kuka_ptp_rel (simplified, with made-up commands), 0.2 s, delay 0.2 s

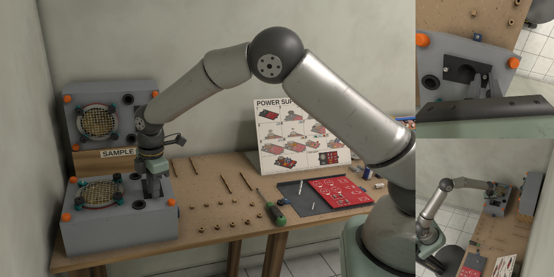R joints -6 49 -16 82 15 51 113, 645 -42 137, 0 0 -100, -80 61 0, 16. Torso joints 565. Base. Camera 295 597 670, 26 -85 -45, -95 -31 4

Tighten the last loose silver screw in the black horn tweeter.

PTP_REL {A1 1.94, A2 0.16, A3 0.28, A4 -3.64, A5 -0.86, A6 3.29, A7 -3.17}
GRIP(15.4)
